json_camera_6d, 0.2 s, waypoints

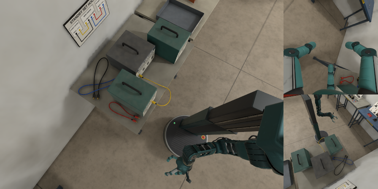R 197 509 968, -58 56 59, -76 -63 -16, 91, tips 0 -54 153, 47 27 153, -47 27 153. Base. Camera 2102, -3 -29 -96
{"arm": {"position": [0.197, 0.509, 0.968], "rotation": [-0.281, 0.542, -0.792, -0.761, -0.629, -0.160], "gripper": 0.091, "thumb": [0.000, -0.054, 0.153], "index": [0.047, 0.027, 0.153], "middle": [-0.047, 0.027, 0.153]}, "base": [0.000, 0.000, 0.000]}

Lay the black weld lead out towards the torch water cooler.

{"arm": {"position": [0.196, 0.510, 0.967], "rotation": [-0.278, 0.543, -0.792, -0.765, -0.624, -0.159], "gripper": 0.092, "thumb": [0.000, -0.054, 0.153], "index": [0.047, 0.027, 0.153], "middle": [-0.047, 0.027, 0.153]}, "base": [0.049, -0.002, -0.072]}
